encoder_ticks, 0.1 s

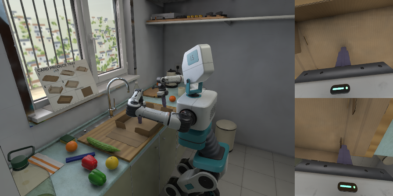R joints 107 47 -92 109 -68 100 -116, 380 -198 82, -15 1 -99, -1 -100 -1, 0. L joints 102 20 -96 87 102 -89 66, 480 61 38, 0 0 -100, -1 -100 0, 0. Torso joints 212. Base. Camera -258 1123 761, 49 -79 -37, -86 -52 -3
3263,2585,1002,3290,1277,3182,727,0,3212,2273,954,3034,3206,1038,2795,0,212,0,0,2048

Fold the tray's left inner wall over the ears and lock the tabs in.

3265,2647,984,3262,1230,3186,633,0,3203,2272,948,3032,3201,1046,2794,0,211,0,0,2048
